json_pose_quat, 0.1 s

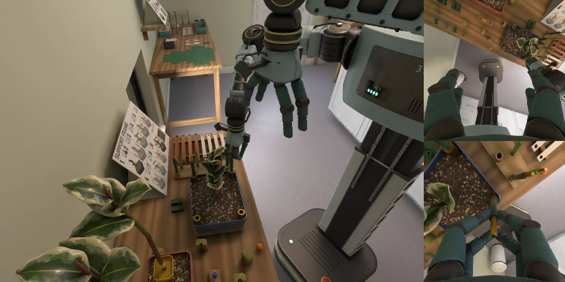R 411 -300 203, 0 0 -100, -89 -46 0, 8, tips 18 -13 130, 19 11 131, -19 5 128, -19 -5 128. L 486 -61 565, 0 0 -100, 0 -100 0, 112, tips 19 66 131, 19 -66 131, -19 -66 131, -19 66 131. Base. Camera 779 233 834, -34 -68 -65, -87 49 -6
{"right": {"position": [0.411, -0.300, 0.203], "rotation": [0.002, 0.854, -0.521, 0.000], "gripper": 0.008, "thumb": [0.018, -0.013, 0.130], "index": [0.019, 0.011, 0.131], "middle": [-0.019, 0.005, 0.128], "ring": [-0.019, -0.005, 0.128]}, "left": {"position": [0.486, -0.061, 0.565], "rotation": [0.001, -1.000, 0.000, 0.001], "gripper": 0.112, "thumb": [0.019, 0.066, 0.131], "index": [0.019, -0.066, 0.131], "middle": [-0.019, -0.066, 0.131], "ring": [-0.019, 0.066, 0.131]}, "base": [0.000, 0.000, 0.000]}

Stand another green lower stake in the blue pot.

{"right": {"position": [0.411, -0.300, 0.196], "rotation": [0.002, 0.854, -0.521, 0.001], "gripper": 0.000, "thumb": [0.018, 0.003, 0.123], "index": [0.019, -0.013, 0.118], "middle": [-0.019, -0.011, 0.119], "ring": [-0.019, 0.010, 0.119]}, "left": {"rotation": [0.001, -1.000, 0.000, 0.000]}}
